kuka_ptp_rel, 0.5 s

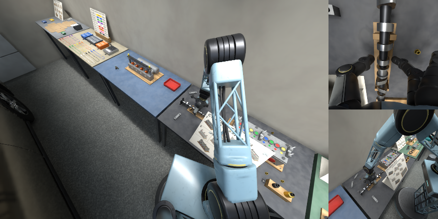R joints -27 52 -17 105 30 27 10, 686 155 44, 0 0 -100, 93 -37 0, 46, tips 0 -36 176, 30 124 157, 0 33 178, -30 124 157. Torso joints 638. Base. Camera 8 229 938, 54 20 -82, 35 -94 0

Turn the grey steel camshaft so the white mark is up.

PTP_REL {A1 -2.85, A2 -4.11, A3 -3.51, A4 0.79, A5 -0.28, A6 4.19, A7 0.67}
GRIP(33.9)
SET_thumb({thumb_x 0.0, thumb_y 8.7, thumb_z 0.1})
SET_middle({middle_x 0.0, middle_y -5.0, middle_z 0.7})
